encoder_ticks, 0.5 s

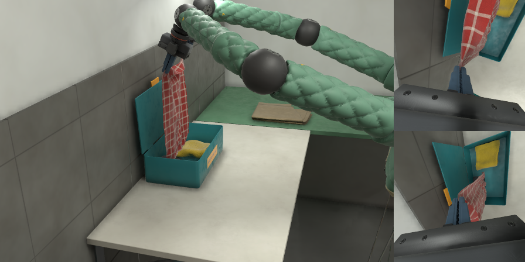R joints 110 13 -86 64 -93 87 -49, 987 54 478, 41 8 -91, -89 -17 -42, 2. L joints 122 38 -105 82 94 -83 -38, 945 265 467, 41 7 -91, -89 -17 -42, 2. Torso joints 598. Base. Camera 92 1622 855, 44 -82 -37, -88 -47 -3
3298,2195,1067,2773,993,3034,1487,2,3434,2483,850,2977,3114,1107,1617,2,598,0,0,2048

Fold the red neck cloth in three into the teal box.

3252,2189,1063,2764,1086,3151,1484,0,3386,2481,845,2968,3238,1021,1604,0,599,0,0,2048
